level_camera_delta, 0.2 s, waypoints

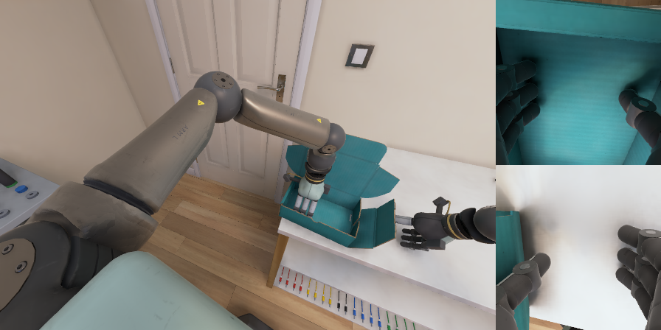R 465 548 279, -22 89 40, 84 38 -39, 64, tips 0 -36 146, 23 45 148, 0 45 148, -23 45 148. L 212 572 385, 2 100 -3, 48 2 88, 77, tips 0 49 145, 23 -46 146, 0 -46 147, -23 -46 146. Base. Head 29 43. Camera 1392, 0 69 73, 100 0 0

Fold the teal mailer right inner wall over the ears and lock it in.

R494498504504500505520t500483499i500502499m500501499r500502499 L499510499499500499505t500504500i500496500m500500500r500500500 B500500500
